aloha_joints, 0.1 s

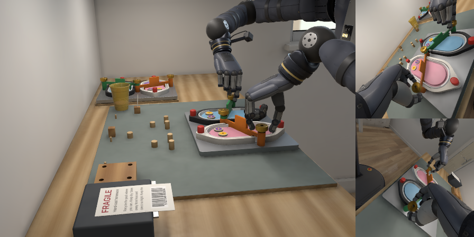R joints 82 55 -93 114 109 -56 -48, 420 -127 73, 0 0 -100, -13 99 0, 17, tips 15 24 125, 15 69 126, 6 44 73, -10 40 65, -21 39 59. L joints 32 49 -41 137 44 -82 34, 417 145 73, 0 0 -100, -87 49 0, 18, tips 15 -24 125, 15 -70 125, 6 -43 73, -10 -40 65, -22 -40 59. Torso joints 636. Base. Camera 682 869 360, -8 -94 -33, -99 10 -3
[0.565, 0.864, -0.715, 2.387, 0.763, -1.439, 0.594, 0.18, 0.015, -0.024, 0.125, 0.015, -0.070, 0.125, 0.006, -0.043, 0.073, -0.010, -0.040, 0.065, -0.022, -0.040, 0.059, 1.433, 0.958, -1.622, 1.984, 1.896, -0.969, -0.834, 0.18, 0.015, 0.024, 0.125, 0.015, 0.069, 0.126, 0.006, 0.044, 0.073, -0.010, 0.040, 0.065, -0.021, 0.039, 0.059, 0.636, 0.000, 0.000, 0.000]

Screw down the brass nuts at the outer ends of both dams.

[0.572, 0.708, -0.780, 2.429, 0.465, -1.770, 0.989, 0.11, 0.015, -0.029, 0.125, 0.015, -0.066, 0.125, 0.006, -0.044, 0.074, -0.010, -0.040, 0.066, -0.021, -0.039, 0.060, 1.407, 0.832, -1.569, 1.826, 2.047, -1.242, -1.267, 0.11, 0.015, 0.028, 0.125, 0.015, 0.063, 0.126, 0.006, 0.044, 0.075, -0.010, 0.040, 0.066, -0.021, 0.039, 0.059, 0.636, 0.000, 0.000, 0.000]
